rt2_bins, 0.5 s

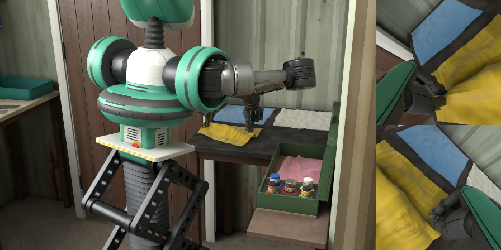R 522 -61 821, -1 0 -100, 90 43 -1, 0, tips 15 44 123, 25 51 126, 5 50 124, -10 41 59, -21 41 53. L 475 115 823, 0 1 -100, -97 -24 0, 0, tips 13 -38 125, 23 -48 125, 6 -49 124, -10 -43 56, -22 -41 51. Base. Camera -979 -1004 1487, 72 61 -34, 64 -77 -3

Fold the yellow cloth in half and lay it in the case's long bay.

0 125 126 131 129 126 126 116 128 101 129 129 151 129 129 150 129 128 128 131 128 127 132 126 128 123 129 126 130 255 128 128 128 128 128 128 128 128 128 128 128 128 128 128 128 128 128 128
